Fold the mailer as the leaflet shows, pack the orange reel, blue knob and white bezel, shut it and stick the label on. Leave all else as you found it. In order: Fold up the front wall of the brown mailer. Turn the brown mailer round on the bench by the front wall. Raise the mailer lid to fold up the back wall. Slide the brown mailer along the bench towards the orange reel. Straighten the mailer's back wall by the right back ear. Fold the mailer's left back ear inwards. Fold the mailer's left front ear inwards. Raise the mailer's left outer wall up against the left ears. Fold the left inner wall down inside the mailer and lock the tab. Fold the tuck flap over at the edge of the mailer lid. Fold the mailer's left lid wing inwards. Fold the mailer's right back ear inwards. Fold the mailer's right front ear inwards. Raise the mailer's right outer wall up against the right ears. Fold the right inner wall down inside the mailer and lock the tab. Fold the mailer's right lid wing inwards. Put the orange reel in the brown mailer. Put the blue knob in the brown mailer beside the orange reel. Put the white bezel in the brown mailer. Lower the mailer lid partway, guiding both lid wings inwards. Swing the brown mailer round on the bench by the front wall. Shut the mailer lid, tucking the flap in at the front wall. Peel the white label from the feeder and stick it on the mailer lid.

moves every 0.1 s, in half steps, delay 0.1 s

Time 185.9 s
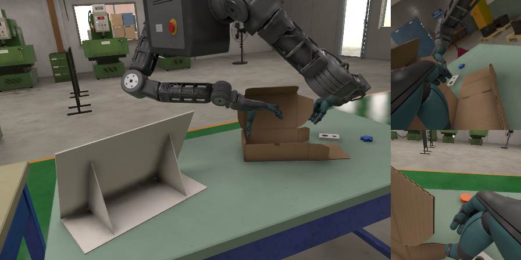C520 R619602546451587500494497600026t515524625i521565626m504565626r488566622e591537457 L560593514536593502409535477096t515525616i521381616m504381617r487380614e435548538

R492508498503500502500 L513538494509496550500e591530502
Rt500502500i500501500m499500500 L511556497507494535500e575528520
Rt500501500i500501500m500501500 L503572499505494519500e555526541
Ri500501500m500501500 L497580501502494508500e542526554
L499578502499494502500e536522555
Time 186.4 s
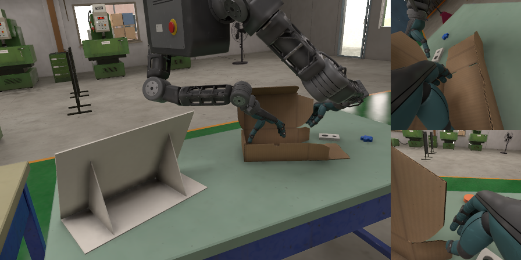C520 R616605545449586503494493600018t516530624i521563625m504563625r488565622e589539456 L562606513499600508404501473096t515525616i521381616m504381617r487380614e455556542

L501570503e532516548
L499556502500498500500e526510537
L496542500499498502500e519506526
L492530498e514504520
L489528495498500503500e515504521
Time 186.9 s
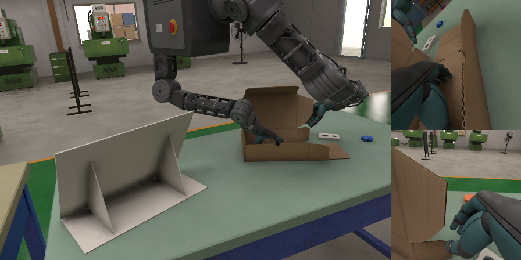C520 R615605545449586503494493600020t516530624i521564625m504564625r488565622e589539456 L562623513498600507405500470096t515525616i521381616m503381617r487380614e463560553

L485534498498500508500e517504522
Lm503501502e512504515
L486532501t502501500i501502501
Lm504503504
Lt503501500
Lt504500500i502502501m505503505
